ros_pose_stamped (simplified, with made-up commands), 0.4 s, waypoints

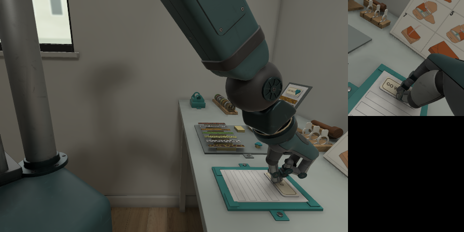R 324 466 875, -17 20 -97, 79 62 -1, 0, tips 15 39 124, 19 48 125, 6 44 66. Base. Camera 361 48 1107, -58 77 -28, 80 61 2
pose: {position: {x: 0.3242, y: 0.4659, z: 0.8746}, orientation: {x: -0.434, y: -0.891, z: -0.051, w: 0.121}}
gripper: {position: 0.0000}
thumb: {thumb_x: 0.0150, thumb_y: 0.0392, thumb_z: 0.1238}
index: {index_x: 0.0190, index_y: 0.0485, index_z: 0.1249}
middle: {middle_x: 0.0063, middle_y: 0.0444, middle_z: 0.0659}
base: {forward: 0.0000, left: 0.0000, turn_left: 0.000}

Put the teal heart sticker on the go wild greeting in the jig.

pose: {position: {x: 0.3182, y: 0.4802, z: 0.9083}, orientation: {x: -0.402, y: -0.909, z: -0.042, w: 0.104}}
thumb: {thumb_x: 0.0146, thumb_y: 0.0405, thumb_z: 0.1224}
index: {index_x: 0.0187, index_y: 0.0523, index_z: 0.1255}
middle: {middle_x: 0.0063, middle_y: 0.0447, middle_z: 0.0637}
base: {forward: 0.0000, left: 0.0000, turn_left: 0.001}
